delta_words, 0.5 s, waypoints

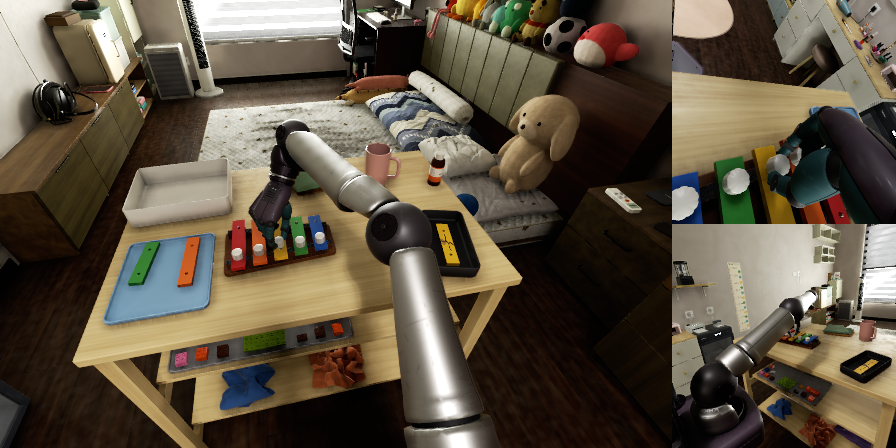R -134 540 550, 0 100 0, -49 0 -87, 9, tips 16 31 124, 15 64 125, 7 45 62, -10 43 56, -22 41 51. Camera 612, 0 67 75, 100 0 0

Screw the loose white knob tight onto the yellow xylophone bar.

R down 8 close 9t500510498i502488497m500500500r500500500l501500501
